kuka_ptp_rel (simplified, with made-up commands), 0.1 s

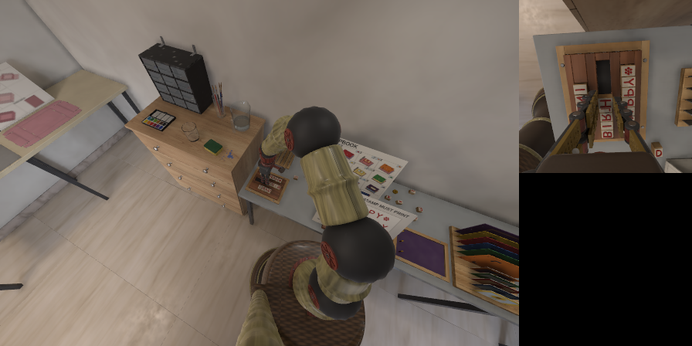R joints -24 21 42 88 -1 29 -46, 526 215 69, 0 -1 -100, 94 -34 0, 25. Torso joints 285. Base. Camera 45 203 960, 50 6 -86, 12 -99 0

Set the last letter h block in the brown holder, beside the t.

PTP_REL {A1 0.22, A2 -0.05, A3 0.12, A4 0.13, A5 0.94, A6 -0.26, A7 -2.02}
GRIP(19.6)
